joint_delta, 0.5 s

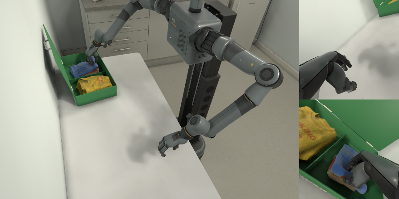R joints 33 80 -73 87 67 -19 27, 532 -485 73, -11 0 -99, 99 7 -11, 15, tips 17 31 124, 25 62 124, 6 63 124, -14 63 121. L joints -57 86 1 111 -32 1 104, 351 439 135, 5 -1 -100, -98 17 -5, 46, tips 16 -16 123, 26 -78 125, 6 -78 124, -15 -78 121. Torso joints 747. Base. Camera 724 977 1106, -30 -65 -70, -93 38 5

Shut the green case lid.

R505508499509513491492515t500492500i500508500m500508500r500507500 L500500500500500500500501t500500500i500500500m500500500r500501500 B500500500
